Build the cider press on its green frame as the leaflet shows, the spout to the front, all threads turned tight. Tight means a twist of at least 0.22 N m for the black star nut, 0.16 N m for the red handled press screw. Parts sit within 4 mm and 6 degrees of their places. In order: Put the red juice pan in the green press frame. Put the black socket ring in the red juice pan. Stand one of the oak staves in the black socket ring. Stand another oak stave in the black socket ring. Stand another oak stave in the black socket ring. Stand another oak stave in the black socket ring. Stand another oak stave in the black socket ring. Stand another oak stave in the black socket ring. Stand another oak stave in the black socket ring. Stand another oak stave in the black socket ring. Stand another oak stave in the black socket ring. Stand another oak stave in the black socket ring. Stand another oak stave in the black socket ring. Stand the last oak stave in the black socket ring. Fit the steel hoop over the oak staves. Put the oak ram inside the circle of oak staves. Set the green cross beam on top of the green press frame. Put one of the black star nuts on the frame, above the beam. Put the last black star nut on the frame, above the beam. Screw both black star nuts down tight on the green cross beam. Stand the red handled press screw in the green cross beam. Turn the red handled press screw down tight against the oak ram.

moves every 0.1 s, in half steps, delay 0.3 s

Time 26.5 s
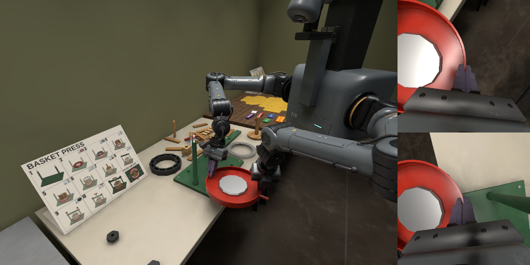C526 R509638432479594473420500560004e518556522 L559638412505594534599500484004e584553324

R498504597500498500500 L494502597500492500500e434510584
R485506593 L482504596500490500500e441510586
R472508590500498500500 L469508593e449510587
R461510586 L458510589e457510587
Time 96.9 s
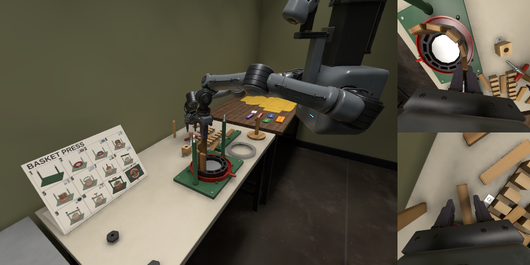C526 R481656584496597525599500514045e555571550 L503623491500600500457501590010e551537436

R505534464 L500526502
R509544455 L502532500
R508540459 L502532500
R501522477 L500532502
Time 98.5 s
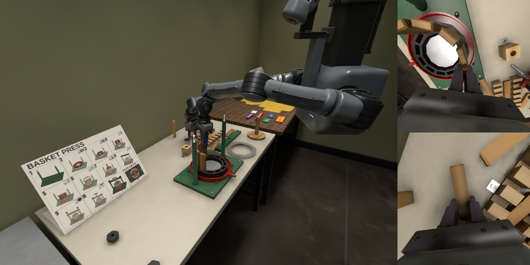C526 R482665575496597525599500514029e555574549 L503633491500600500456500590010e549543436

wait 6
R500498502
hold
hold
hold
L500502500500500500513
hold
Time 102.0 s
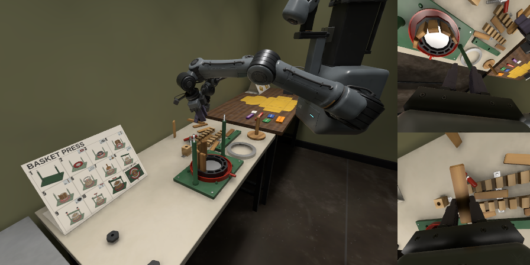C526 R494625553468595497556522580028e578542592 L503591488538588528521462590029e555525436

R523454446499466516500e523482513 L501450494527524494500e491498469
R523454446502466518500 L501448496529524494500e491502467
R525454446502468518500 L499448496532522495500e489508468
R525454446502468518500 L499448496530520496500e488514472
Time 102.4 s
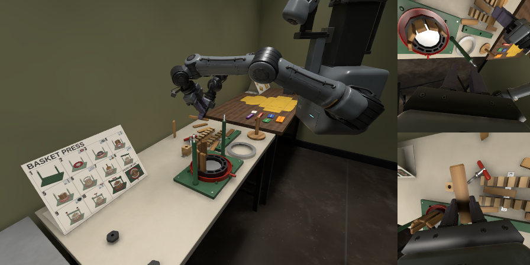C526 R499615541460590487530527591028e583539597 L503580487549580535536445575029e554524431

R525452446502468520500 L499452496528520496500e490520480
R523452446505468522500 L499458496526518497500e489522488
R524452448505470522500 L500466498520512498500e492516491
R525452446505470522500 L500478498514508499500
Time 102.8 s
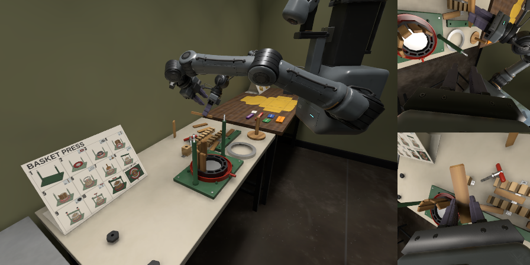C526 R504604529452585477502528596028e588535599 L503568486558569543545429554029e552525425

R525452446505470523500 L500488498508504498500
R523454446505472523500
R524452448505472525500
R526452447507474525500
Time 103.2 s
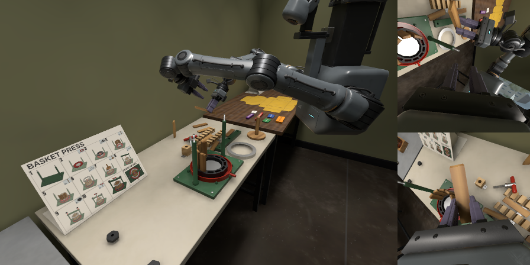C526 R509595519446578469479523595028e591533600 L503561485563562546549422538029e550528423

R524456452507476523500
R519462457507480521500
R513470466503484516500
R510480478503490512500e501488496
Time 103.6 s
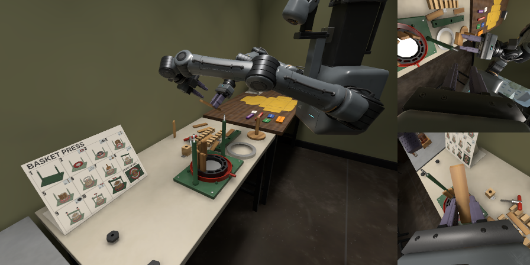C526 R515583506439568459453511588028e592531600 L503560485564561547549421536029e550529423

R506490489
R501498496500498502500
R500500500
hold
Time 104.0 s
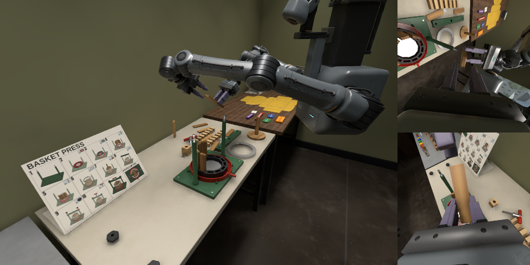C526 R519577498436561454442501581028e592528599 L503560485564561547549421536029e550529423

L503504503
L515516513502500502500
L527526523502502502500
L534530525500502502500
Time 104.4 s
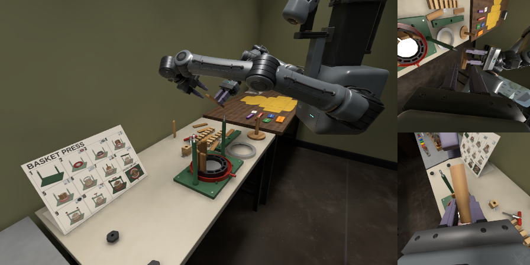C526 R519576498436561453441500581028e592528599 L503560485564561547549420536029e550529423

L529526522
L517514513
hold
hold
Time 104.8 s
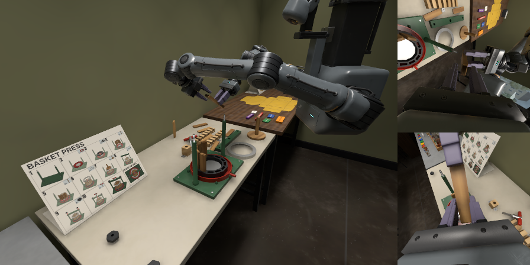C526 R519576498436561453441500581028e592528599 L508565490564561547550421535029e551526419

L500500500500500500470
hold
hold
hold
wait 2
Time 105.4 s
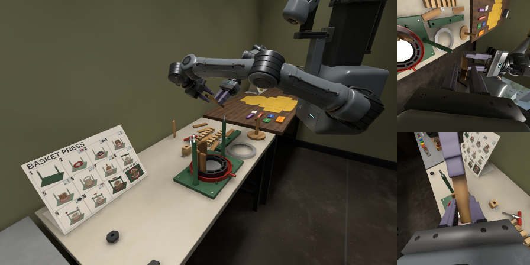C526 R519576498436561453441500581028e592528599 L511567491564561547550421535029e551525418

L500500500
hold
R500500500500500500517
hold
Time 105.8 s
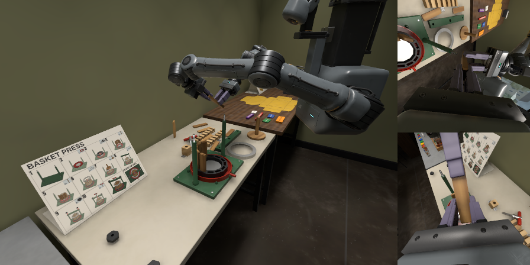C526 R519576498436561453441500581028e592528599 L510567491564561547550421535011e551525418

hold
hold
hold
hold
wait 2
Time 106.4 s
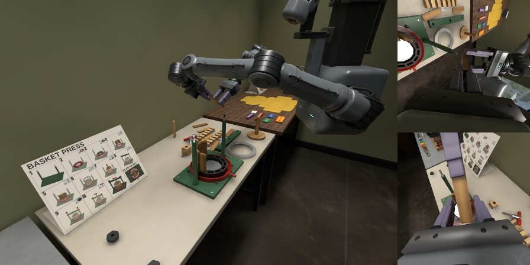C526 R519576498436561454441500581045e592528599 L510567491564561547550421535011e551525418

R503498503 L500504500498498500500
R513494524502500498500 L500516500492496502500
R518496547505500493500 L500528502485492505500
R504524567508500488500 L503540503477486509500
R484554579511500483500 L502550502471484510500
R477566583514500481500e516522517 L500554500470482511500
R477566585514500481500e513516512 L500552502470480513500
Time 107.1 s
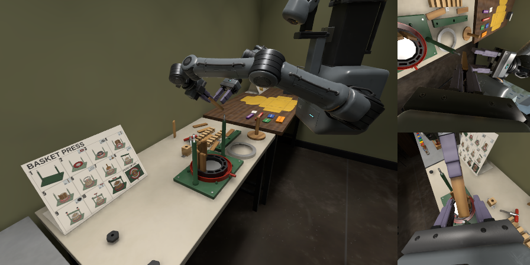C526 R521575503437563454441500581045e596529602 L511571491561565545550424541011e552524418

R477566585513500483500e508516509 L502552502470480513500
R477566585513502483500 L502552502472480512500
R477564585514502481500 L500552502474478514500
R477564585514500481500 L500552500475476516500
